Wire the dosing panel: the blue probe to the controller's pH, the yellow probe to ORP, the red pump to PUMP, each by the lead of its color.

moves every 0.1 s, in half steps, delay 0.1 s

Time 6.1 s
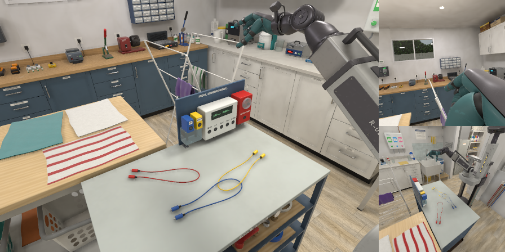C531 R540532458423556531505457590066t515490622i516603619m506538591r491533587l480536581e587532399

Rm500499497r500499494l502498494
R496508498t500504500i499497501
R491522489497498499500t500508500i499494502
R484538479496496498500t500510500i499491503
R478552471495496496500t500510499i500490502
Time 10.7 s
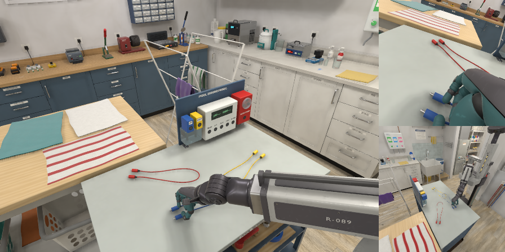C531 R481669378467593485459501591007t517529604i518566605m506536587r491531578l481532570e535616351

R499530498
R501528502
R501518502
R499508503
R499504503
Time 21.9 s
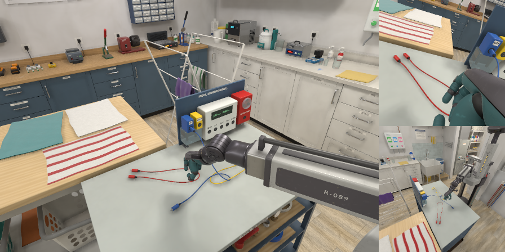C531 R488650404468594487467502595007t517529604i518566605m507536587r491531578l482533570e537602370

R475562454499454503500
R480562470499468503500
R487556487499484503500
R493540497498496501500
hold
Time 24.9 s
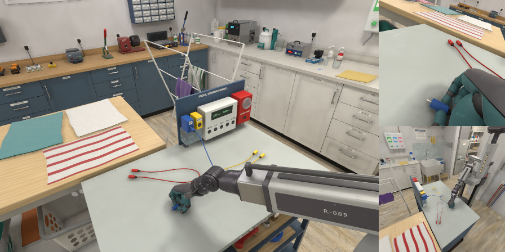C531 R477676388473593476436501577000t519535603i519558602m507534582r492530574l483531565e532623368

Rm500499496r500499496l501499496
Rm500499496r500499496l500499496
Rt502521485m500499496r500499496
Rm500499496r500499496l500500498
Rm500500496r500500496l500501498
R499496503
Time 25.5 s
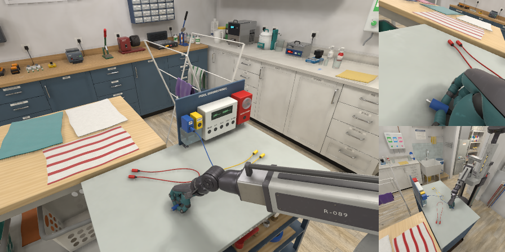C531 R477676388473593476436501577000t519536604i519558603m507531575r492528568l483530559e532623368

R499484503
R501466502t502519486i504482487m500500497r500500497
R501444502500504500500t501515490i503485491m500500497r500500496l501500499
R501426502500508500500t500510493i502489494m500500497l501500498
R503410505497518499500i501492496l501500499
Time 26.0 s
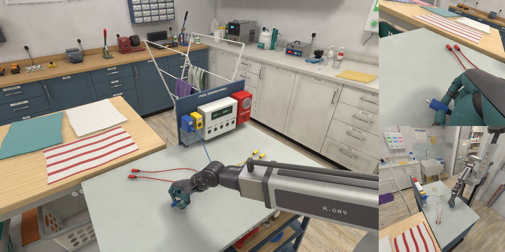C531 R477669388473593476437501578000t518536605i519558603m507532571r492528564l483531556e532617367

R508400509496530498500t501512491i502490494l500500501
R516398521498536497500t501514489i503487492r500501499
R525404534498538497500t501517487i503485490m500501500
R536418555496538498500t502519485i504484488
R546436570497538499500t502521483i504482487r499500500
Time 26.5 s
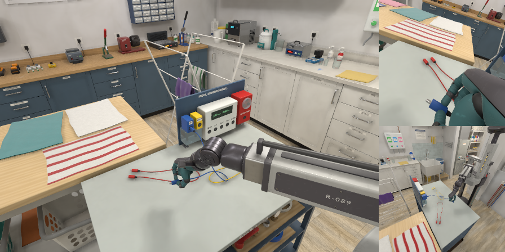C531 R480643392469593482460504592000t518536605i519558603m507532569r492529563l483531556e532595364

R555458579497538499500t503522482i504481486l501500501
R562476586496540498500
R562488591496540498500
R562496591496540498500
R564502592496538498500
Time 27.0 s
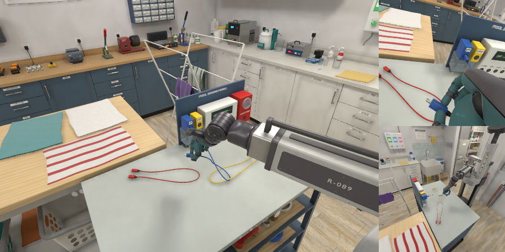C531 R495632413464593491495508600000t518536605i519558603m507533570r492529564l483531556e538586375

R564502592497538499500
R564502592497540499500
R562502591497540499500
R564502592497540499500
R564502592497538499500
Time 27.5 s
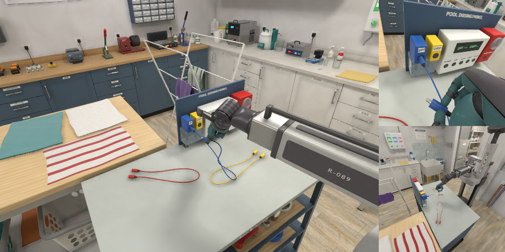C531 R512631437462593501531512594000t518537605i519558603m507533570r492529564l483531556e543585391

R562504591497538499500
R561510592497540499500
R556520592497540499500
R551532591498540501500
R542552585498540501500t502521480i504482487
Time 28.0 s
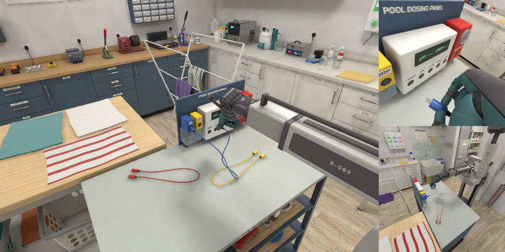C531 R529633462464593511562515577000t518537605i519558603m507533570r492529564l483531556e547585412

R528568575498536501500
R513582559498528501500
R499584542498518501500
R494572528500510500500
R493552519
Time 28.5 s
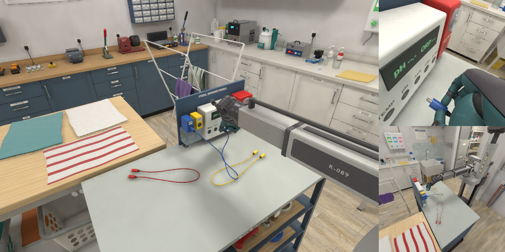C531 R535652480467592519581518556000t519537605i519558603m507533570r492529564l483531556e544600430

R496528508
hold
Rt501517484i503485491r500500499
R501500502t500513487i502489494m500499499r500500498l500500499
R501500504499498498500t499510490i501492497
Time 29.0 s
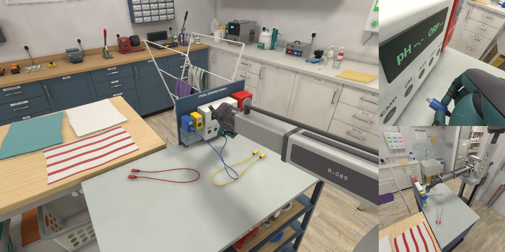C531 R534659482467592520582517554000t519537605i519558604m507533570r492529564l483531556e543606432

R496500512499494498500l501500500
R491498518500490500500t500510490l501500501
R488496522500488500500
R491498518500490500500i502490494m500501501l501500502
R495500511498494501500
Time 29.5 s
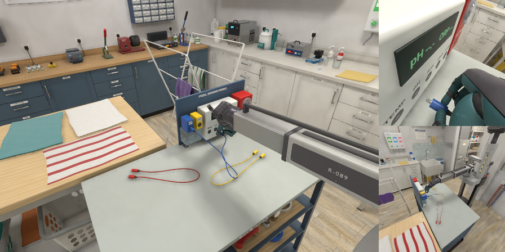C531 R532658485467593518579517560000t518537604i518560605m507532569r492529563l483531555e542606435

hold
R501498502
hold
R499500503
R496502508500502500500
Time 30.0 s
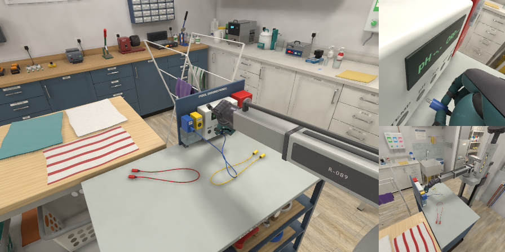C531 R532658486466593516577518562000t518537604i519560605m507532570r492529563l483531556e542606437

R493502512500504500500
R494500513
R496500512
R495500511
R495500511
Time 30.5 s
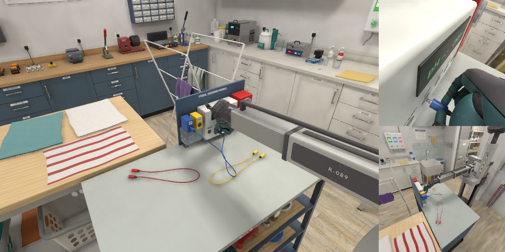C531 R530658489466593517578518560000t518537604i519560605m507532570r492529563l483531556e540606439

R496500508
Rt501512491i502487494r499500500
R498500504t502514489i503485491
Rt502516488i504483490
R496500505t503519485i505481487
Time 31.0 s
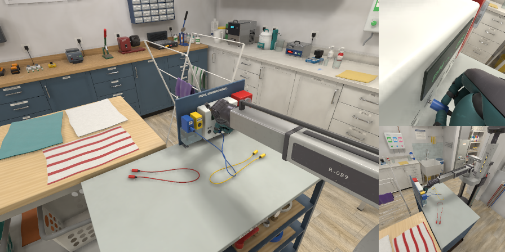C531 R530658490466593517578518560000t517537604i518560605m507532570r492529564l483531556e540606440

R493500507t503521483i505479485
R489500509
R488502511t503521481i504481487
R487502513t504521481
R486502514
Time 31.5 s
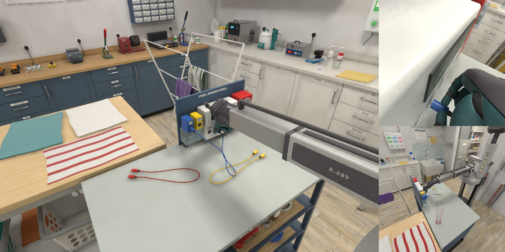C531 R529658490466593517578518560000t516537604i519559604m507532570r492529564l483531556e539606441

R487502513
R493502507t504520484i505480484
R498502504
R503502501
R503502498
